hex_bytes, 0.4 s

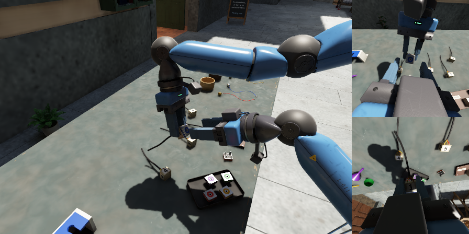R 13 388 478, 17 95 -26, 57 12 81, 30. L 72 350 439, -76 42 50, 59 12 80, 56. Camera 550, 1 58 81, 100 -1 0

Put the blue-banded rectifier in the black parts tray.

7EA7F67FB8087F881FD5783C7FB87181081C7F067F
